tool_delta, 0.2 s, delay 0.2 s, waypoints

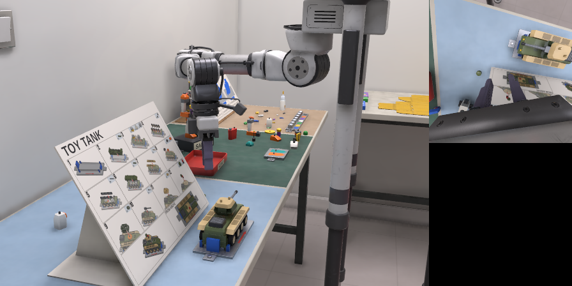R -14 395 1168, 4 100 -6, 12 -6 -99, 34. Base. Camera 520, 0 28 96, 100 -1 0

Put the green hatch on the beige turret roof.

R492432526508498442500 B500499501
